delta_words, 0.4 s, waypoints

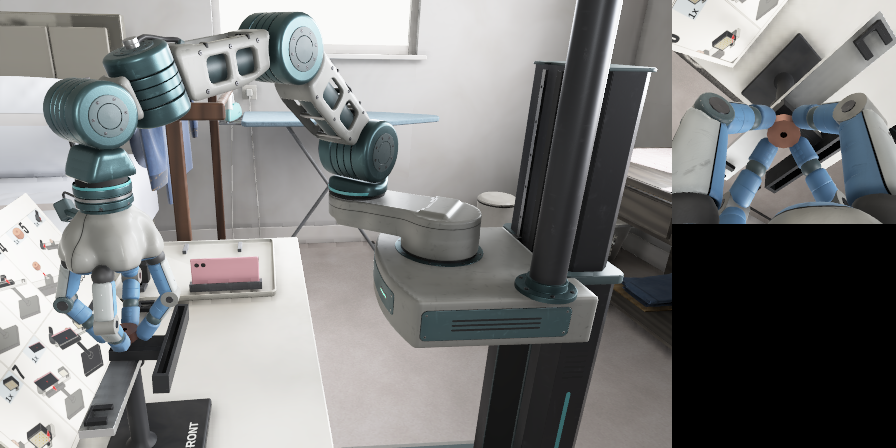R -253 338 520, 0 100 0, 99 0 16, 27, tips 0 -24 155, 24 0 155, 0 22 156, -23 0 155. Base. Camera 533, 1 35 94, 100 -2 0

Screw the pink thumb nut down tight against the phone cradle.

R right 0 ccw 29 close 15t500501500i499500499m500496498r502500499 B500500500
